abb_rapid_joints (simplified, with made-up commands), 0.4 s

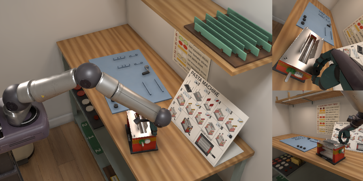R joints 34 65 3 60 37 67 -119, 598 -218 133, 0 0 -100, 38 93 0, 19, tips 14 30 124, 23 65 125, 6 63 124, -10 40 64, -21 40 58. Torso joints 842. Base. Camera 64 -1123 1290, 33 68 -65, 89 -45 -1
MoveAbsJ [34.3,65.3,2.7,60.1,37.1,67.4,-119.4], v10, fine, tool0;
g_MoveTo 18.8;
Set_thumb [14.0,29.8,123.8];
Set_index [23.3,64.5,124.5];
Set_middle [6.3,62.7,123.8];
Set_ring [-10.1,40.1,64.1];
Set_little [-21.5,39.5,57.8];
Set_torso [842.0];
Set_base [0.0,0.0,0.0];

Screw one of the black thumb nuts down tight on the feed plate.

MoveAbsJ [33.8,52.0,4.7,89.0,64.1,22.9,-99.5], v300, fine, tool0;
g_MoveTo 3.1;
Set_thumb [17.0,44.8,119.8];
Set_index [22.4,56.4,122.5];
Set_middle [6.3,56.7,122.8];
Set_ring [-10.1,40.1,60.2];
Set_little [-20.9,39.5,54.2];
Set_base [0.1,0.2,0.0];
